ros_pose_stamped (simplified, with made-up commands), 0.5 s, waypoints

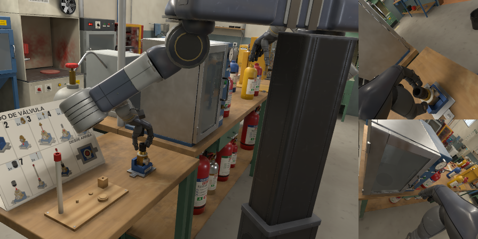R 498 -319 454, 0 0 -100, 100 0 0, 96, tips 15 -12 123, 21 106 124, 4 106 125, -13 107 122, -28 104 102. L 441 216 116, 0 1 -100, -45 89 1, 36, tips 15 -21 124, 24 -72 125, 6 -73 125, -10 -40 65, -21 -39 59. Base. Camera -598 495 596, 88 -36 -32, -36 -93 8
right_pose: {position: {x: 0.4983, y: -0.3193, z: 0.4537}, orientation: {x: -0.707, y: -0.707, z: 0.000, w: 0.001}}
right_gripper: {position: 0.0960}
right_thumb: {thumb_x: 0.0149, thumb_y: -0.0120, thumb_z: 0.1231}
right_index: {index_x: 0.0211, index_y: 0.1056, index_z: 0.1242}
right_middle: {middle_x: 0.0039, middle_y: 0.1063, middle_z: 0.1253}
right_ring: {ring_x: -0.0126, ring_y: 0.1067, ring_z: 0.1216}
right_little: {little_x: -0.0281, little_y: 0.1044, little_z: 0.1022}
left_pose: {position: {x: 0.4410, y: 0.2162, z: 0.1164}, orientation: {x: 0.232, y: -0.973, z: -0.004, w: 0.000}}
left_gripper: {position: 0.0362}
left_thumb: {thumb_x: 0.0153, thumb_y: -0.0212, thumb_z: 0.1244}
left_index: {index_x: 0.0237, index_y: -0.0721, index_z: 0.1251}
left_middle: {middle_x: 0.0060, middle_y: -0.0727, middle_z: 0.1255}
left_ring: {ring_x: -0.0097, ring_y: -0.0396, ring_z: 0.0652}
left_little: {little_x: -0.0211, little_y: -0.0388, little_z: 0.0591}
base: {forward: 0.0000, left: 0.0000, turn_left: 0.000}

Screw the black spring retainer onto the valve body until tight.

right_pose: {position: {x: 0.4989, y: -0.3195, z: 0.4536}, orientation: {x: -0.707, y: -0.707, z: 0.000, w: 0.001}}
left_pose: {position: {x: 0.4411, y: 0.2151, z: 0.1166}, orientation: {x: 0.634, y: -0.774, z: -0.001, w: 0.002}}
left_gripper: {position: 0.0371}
left_thumb: {thumb_x: 0.0152, thumb_y: -0.0214, thumb_z: 0.1244}
left_middle: {middle_x: 0.0059, middle_y: -0.0727, middle_z: 0.1255}
left_ring: {ring_x: -0.0097, ring_y: -0.0405, ring_z: 0.0658}
left_little: {little_x: -0.0207, little_y: -0.0389, little_z: 0.0590}
base: {forward: 0.0001, left: -0.0001, turn_left: 0.000}
